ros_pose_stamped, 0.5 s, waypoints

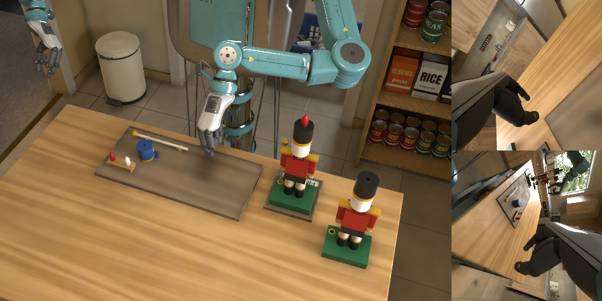R 391 -448 1091, 56 -14 -82, 24 97 0, 18, tips 15 24 125, 15 70 125, 7 43 74. L 486 140 1103, 1 13 -99, -100 2 -1, 18, tips 16 -24 124, 15 -70 126, 6 -44 74. Base. Camera 1231 488 1972, -62 -27 -73, -39 92 -1
right_pose: {position: {x: 0.3906, y: -0.4480, z: 1.0911}, orientation: {x: 0.115, y: 0.946, z: -0.035, w: 0.300}}
right_gripper: {position: 0.0177}
right_thumb: {thumb_x: 0.0152, thumb_y: 0.0240, thumb_z: 0.1245}
right_index: {index_x: 0.0152, index_y: 0.0699, index_z: 0.1251}
right_middle: {middle_x: 0.0065, middle_y: 0.0435, middle_z: 0.0738}
left_pose: {position: {x: 0.4861, y: 0.1403, z: 1.1030}, orientation: {x: -0.698, y: 0.713, z: 0.044, w: 0.052}}
left_gripper: {position: 0.0180}
left_thumb: {thumb_x: 0.0156, thumb_y: -0.0237, thumb_z: 0.1243}
left_index: {index_x: 0.0149, index_y: -0.0696, index_z: 0.1255}
left_middle: {middle_x: 0.0063, middle_y: -0.0439, middle_z: 0.0743}
base: {forward: 0.0000, left: 0.0000, turn_left: 0.000}

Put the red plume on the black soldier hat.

right_pose: {position: {x: 0.3905, y: -0.4479, z: 1.0913}, orientation: {x: 0.115, y: 0.946, z: -0.035, w: 0.300}}
right_gripper: {position: 0.0178}
right_thumb: {thumb_x: 0.0154, thumb_y: 0.0233, thumb_z: 0.1245}
right_index: {index_x: 0.0152, index_y: 0.0700, index_z: 0.1251}
right_middle: {middle_x: 0.0064, middle_y: 0.0441, middle_z: 0.0731}
left_pose: {position: {x: 0.4809, y: 0.0368, z: 1.0647}, orientation: {x: -0.468, y: 0.865, z: 0.082, w: 0.162}}
left_gripper: {position: 0.0177}
left_thumb: {thumb_x: 0.0155, thumb_y: -0.0241, thumb_z: 0.1238}
left_index: {index_x: 0.0146, index_y: -0.0695, index_z: 0.1255}
left_middle: {middle_x: 0.0062, middle_y: -0.0433, middle_z: 0.0740}
